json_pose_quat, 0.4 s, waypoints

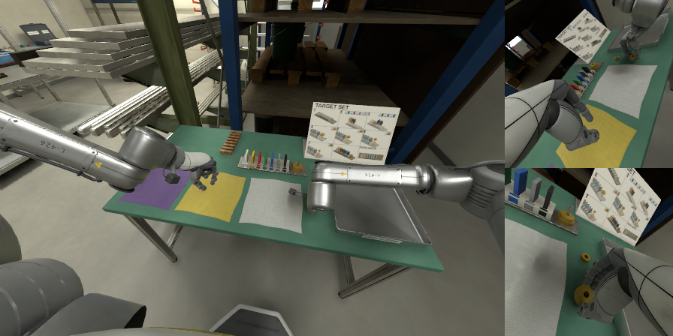R 564 -163 32, 1 -1 -100, 91 -42 1, 30, tips 14 25 134, 26 71 135, 7 71 135, -11 46 60. L 471 226 201, 0 -1 -100, -83 56 0, 7, tips 16 -34 134, 17 -68 135, 7 -47 80, -11 -43 71. Base. Head 10 44. Camera 136 15 634, 71 13 -70, 18 -98 0
{"right": {"position": [0.564, -0.163, 0.032], "rotation": [0.008, 0.842, 0.539, 0.000], "gripper": 0.030, "thumb": [0.014, 0.025, 0.134], "index": [0.026, 0.071, 0.135], "middle": [0.007, 0.071, 0.135], "ring": [-0.011, 0.046, 0.060]}, "left": {"position": [0.471, 0.226, 0.201], "rotation": [0.004, 0.467, -0.884, 0.002], "gripper": 0.007, "thumb": [0.016, -0.034, 0.134], "index": [0.017, -0.068, 0.135], "middle": [0.007, -0.047, 0.080], "ring": [-0.011, -0.043, 0.071]}, "base": [0.000, 0.000, 0.000], "head": [0.176, 0.768]}

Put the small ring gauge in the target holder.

{"right": {"position": [0.707, -0.129, 0.083], "rotation": [0.002, 0.816, 0.578, 0.005], "gripper": 0.015, "thumb": [0.014, 0.045, 0.129], "index": [0.024, 0.063, 0.133], "middle": [0.006, 0.060, 0.131]}, "left": {"middle": [0.007, -0.046, 0.079]}, "head": [0.176, 0.771]}
